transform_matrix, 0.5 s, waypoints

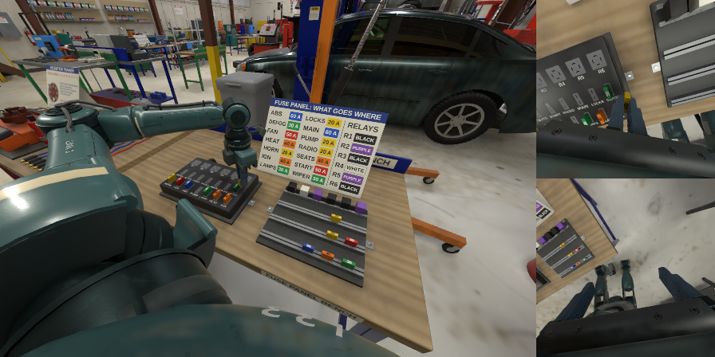R 393 -200 440, 0 0 -100, 0 -100 0, 110. L 355 412 119, 0 0 -100, -22 -97 0, 8. Base. Head 43 40. Camera 91 58 486, 56 52 -64, 68 -73 0
right matrix: 1.000 -0.001 0.000 0.393 -0.001 -1.000 0.001 -0.200 0.000 -0.001 -1.000 0.440; gripper: 0.110
left matrix: 0.974 -0.225 -0.004 0.355 -0.225 -0.974 0.003 0.412 -0.005 -0.002 -1.000 0.119; gripper: 0.008
base: 0.000 0.000 0.000
head: 0.751 0.698

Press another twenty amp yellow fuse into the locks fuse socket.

left matrix: 0.989 0.151 -0.004 0.341 0.151 -0.989 0.009 0.481 -0.003 -0.010 -1.000 0.111; gripper: 0.000
head: 0.749 0.697
